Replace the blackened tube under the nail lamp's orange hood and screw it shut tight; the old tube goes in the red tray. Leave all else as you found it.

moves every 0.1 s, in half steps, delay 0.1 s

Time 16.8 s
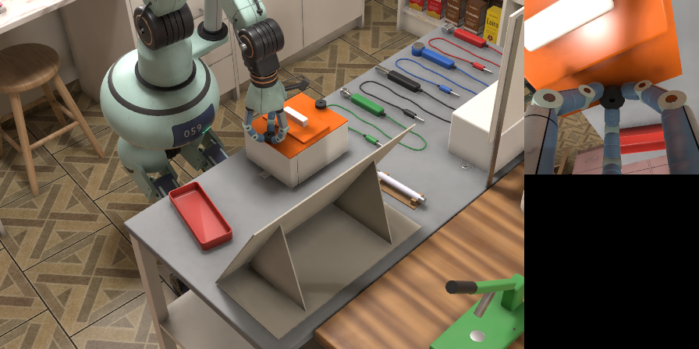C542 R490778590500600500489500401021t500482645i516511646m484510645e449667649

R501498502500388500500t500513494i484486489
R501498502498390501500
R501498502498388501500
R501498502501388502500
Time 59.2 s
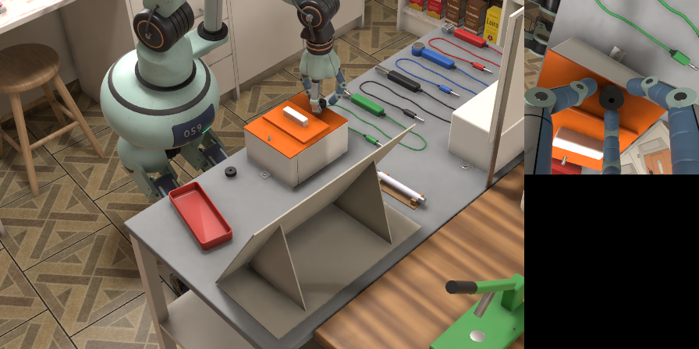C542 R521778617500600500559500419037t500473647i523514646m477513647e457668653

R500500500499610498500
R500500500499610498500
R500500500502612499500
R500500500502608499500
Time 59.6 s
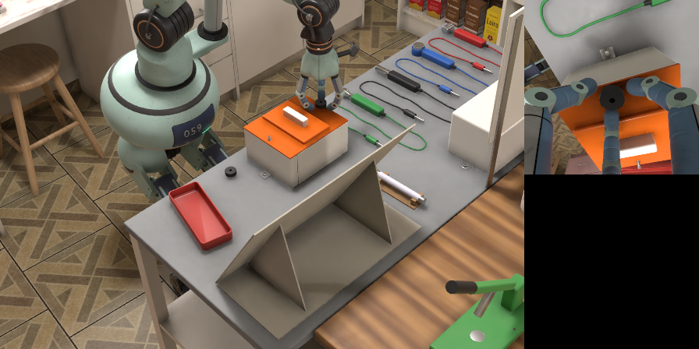C542 R521778617500600500470500405037t500473647i523514646m477513647e457668653

R500500500500610500500
R500500500500610500500
R500500500499610498500
R500500500499610498500t500506500i497498501m505497500
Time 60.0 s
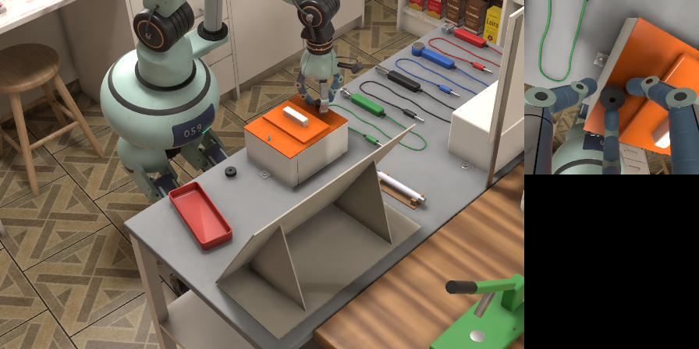C542 R521778617500600500409500458037t500473647i523514646m477513647e457668653

R500500500502610499500
R500500500502604499500t500506500i496498500m505497500
R500500500500568500500t500504500i495497500m504498500
R500500500500520500500t500503499i497498499m503499499
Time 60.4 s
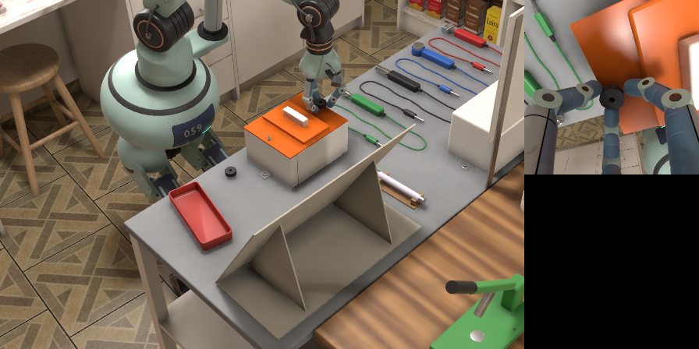C542 R521778617500600500403500522027t500479647i520512647m482510647e457668653

R500500500500460500500t500507497i491495496m508495496
R500500500498414501500t500512494i485492492m514492492
R500500500498392501500t500512494
R500498500500388500500t500513494i486490492m516492491
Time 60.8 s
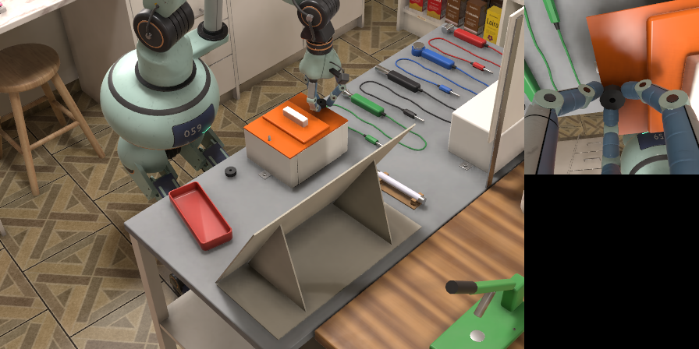C542 R521778617500600500403500474022t500482646i516511646m484508646e457668653

R500498500500390500500t500514493i485488490m518491490
R499498498498388501500i484488490m519491489
R500498500498388501500t500514493i484488490
R500498500500390500500m520492489
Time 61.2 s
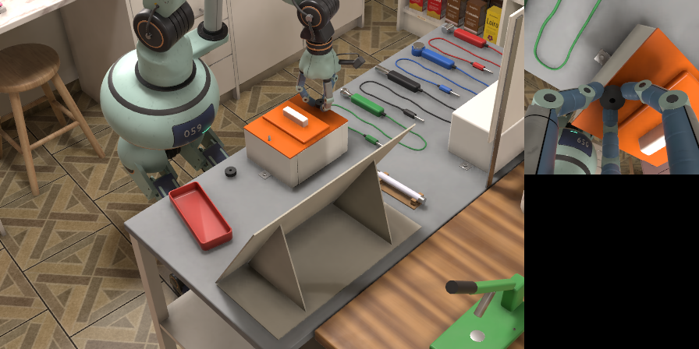C542 R521778617500600500446500416021t500482646i516511645m483508646e457668653

R500498500500390500500
R502498499498388501500
R502498499498388501500
R502498499500386500500
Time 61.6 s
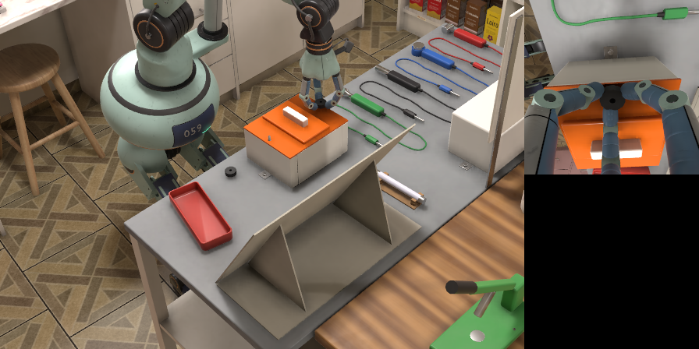C542 R521778617500600500525500403021t500482646i516511645m483508646e457668653

R502498499500390500500i485487490m520493489
R502498499498390501500
R503498501498390501500
R503498501500388500500
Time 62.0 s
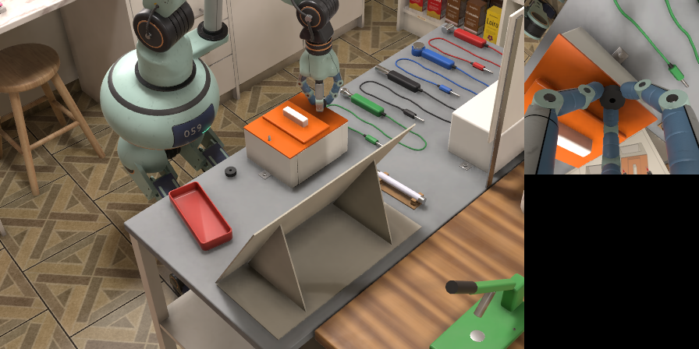C542 R521778617500600500588500453021t500482646i516510645m484508646e457668653

R503498501500388500500
R503498501498390501500
R501498502498388501500
R501498502498388501500
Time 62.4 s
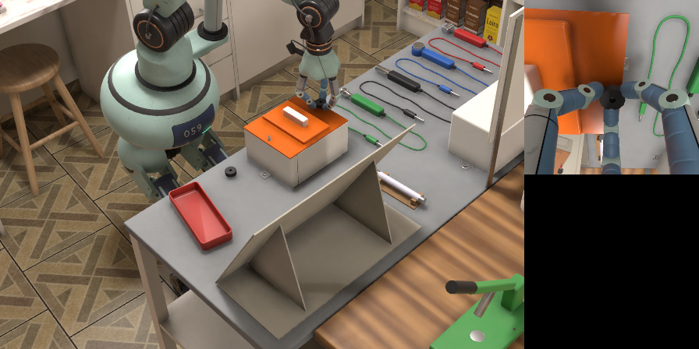C542 R521778617500600500590500544021t500482646i517509645m484508645e457668653

R501498502500388500500
R501498502500388500500
R501498502498388501500
R499498503498388501500
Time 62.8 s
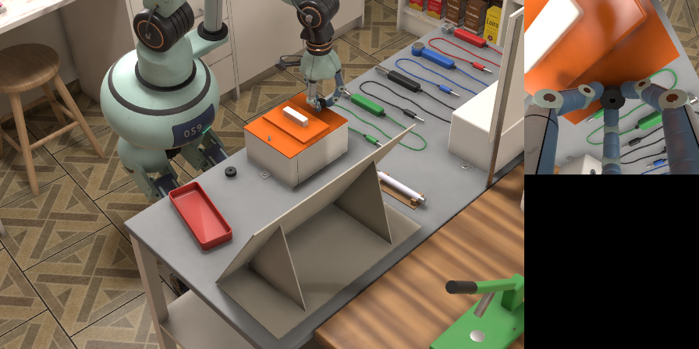C542 R521778617500600500537500593021t500482646i517509645m484509645e457668653

R499498503498388501500
R499498503498390501500t500511495i488491493m515494493
R499498503501388502500t500504498i496497498m505498498
R498498501501398502500t500499500i501501500m499501500
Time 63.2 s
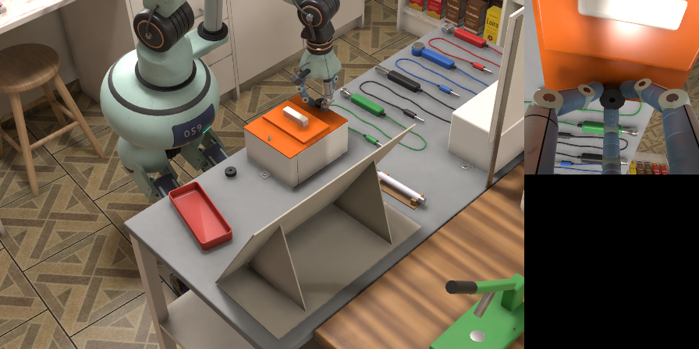C542 R521778617500600500447500585022t500481646i517509646m484508646e457668653

R498498501500436500500t500497500i502502500m497502500
Rt500495500i504502500m496503500
R500500500500496500500t500494500i505502500m495504500
Rt500496500i503502501m496503501
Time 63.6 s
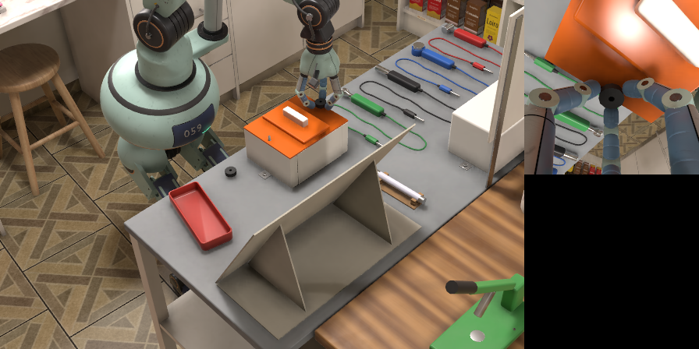C542 R521777618500600500425500566032t500476646i521512646m480511646e457668653

Ri502501501
R500500500500508500500
R500500500500546500500m499501500
R500500500500588500500
